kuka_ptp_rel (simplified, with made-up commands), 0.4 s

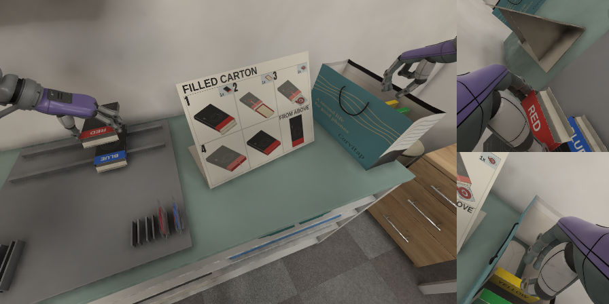R joints 104 92 -70 72 102 -61 -23, 455 -613 215, 1 0 -100, 100 1 1, 21, tips 15 29 124, 24 65 125, 6 65 125, -10 40 66. L joints 99 38 -60 62 102 -75 -76, 632 191 145, 21 -2 -98, -3 100 -3, 85, tips 14 4 125, 24 -97 126, 6 -97 126, -10 -43 56. Torso joints 412. Base. Head -19 49. Camera 167 -25 488, 62 -21 -76, -32 -95 0

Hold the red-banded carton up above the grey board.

R: PTP_REL {A1 0.53, A2 3.45, A3 3.22, A4 13.36, A5 -0.88, A6 -2.11, A7 6.05}
R: GRIP(17.7)
R: SET_thumb({thumb_x 0.1, thumb_y 0.1, thumb_z 0.2})
R: SET_index({index_x -0.4, index_y -1.4, index_z 0.1})
R: SET_middle({middle_x 0.0, middle_y -1.1, middle_z 0.2})
R: SET_ring({ring_x 0.0, ring_y -1.0, ring_z -0.4})
L: PTP_REL {A1 -0.60, A2 4.46, A3 6.68, A4 -9.05, A5 7.45, A6 -5.87, A7 -2.43}
L: GRIP(70.2)
L: SET_middle({middle_x 1.1, middle_y -0.3, middle_z -1.0})
